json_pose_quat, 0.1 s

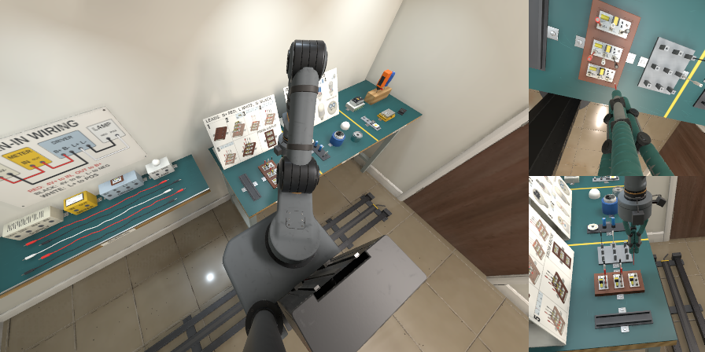R 392 -245 127, 0 0 -100, 86 -50 0, 4. Camera -2 133 892, 45 -28 -85, -54 -84 0
{"arm": {"position": [0.392, -0.245, 0.127], "rotation": [0.001, 0.867, 0.498, -0.002], "gripper": 0.004}}

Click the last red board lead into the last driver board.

{"arm": {"position": [0.391, -0.229, 0.125], "rotation": [-0.002, 0.867, 0.498, -0.002], "gripper": 0.000}}
